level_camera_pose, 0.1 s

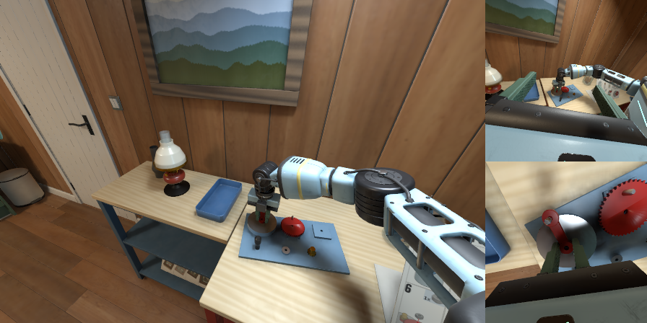R 77 547 496, 0 100 0, 94 0 -35, 25. L -281 82 170, 73 14 67, 68 -2 -73, 110. Base. Camera 1446, 0 51 86, 100 0 0
R519637374500600500594500465025 L430520292573514567568498427110 B500500500

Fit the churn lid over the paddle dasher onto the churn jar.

R527629372500600501595501470000
